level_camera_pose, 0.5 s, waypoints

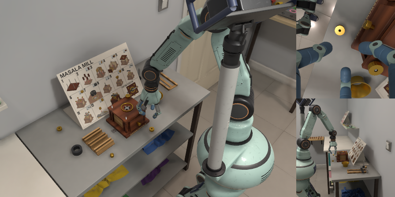R 25 927 894, 0 100 1, -64 -1 77, 46, tips 0 -31 146, 27 15 147, -27 16 147. Base. Camera 1049, 1 68 73, 100 -2 0
R506732473500600501436499577046t500500500i500500500m500500500 B500500500

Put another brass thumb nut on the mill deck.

R508750471500600501406500535046 B499500500
